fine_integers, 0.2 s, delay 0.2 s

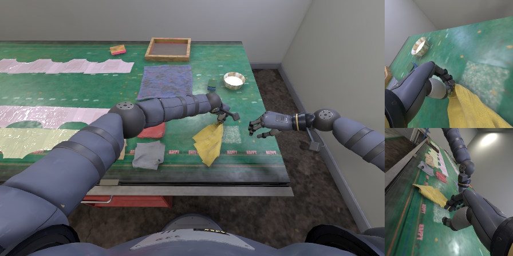R 469 -259 963, 12 32 -94, 32 88 34, 20, tips 15 29 124, 24 64 126, 6 65 125, -10 40 66, -21 40 60. L 602 -141 874, -4 3 -100, -79 61 5, 0, tips 17 -43 122, 24 -55 125, 7 -53 124, -10 -43 56, -22 -42 51. Base. Head 0 55. Camera 122 0 1500, 57 0 -82, 0 -100 0
46852,-25912,96258,5259,29879,5197,2043,1462,2905,12448,2374,6420,12560,635,6475,12493,-979,3996,6610,-2131,3951,5954,60192,-14150,87411,13667,-27995,-712,0,1702,-4282,12241,2363,-5455,12495,698,-5302,12416,-983,-4264,5571,-2194,-4177,5092,0,0,0,6,9602

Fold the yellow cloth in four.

46853,-25896,96247,5259,29883,5199,2043,1456,2905,12446,2370,6415,12562,634,6414,12572,-982,3996,6613,-2110,3953,5966,60507,-14290,87510,13675,-27994,-716,927,1552,-3228,12342,2367,-6310,12496,637,-6307,12468,-981,-3999,6191,-2097,-3965,5552,-1,0,0,3,9602
